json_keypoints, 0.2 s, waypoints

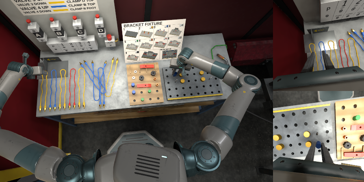R 598 -321 59, 0 0 -100, 25 97 0, 23. L 657 580 108, 31 0 -95, 1 -100 0, 34. Base. Camera 146 15 1199, 29 -4 -96, -9 -100 2
{"right": {"points": [598.1, -320.6, 179.4, 592.7, -341.9, 59.5, 603.6, -300.2, 59.4]}, "left": {"points": [619.5, 580.1, 221.8, 656.7, 553.3, 107.7, 656.3, 607.4, 107.7]}, "base": [0.0, 0.0, 0.000]}

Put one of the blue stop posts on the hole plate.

{"right": {"points": [597.9, -320.0, 173.6, 595.7, -330.1, 53.6, 600.7, -310.7, 53.6]}, "left": {"points": [619.5, 580.2, 221.8, 656.8, 553.4, 107.6, 656.4, 607.5, 107.6]}}
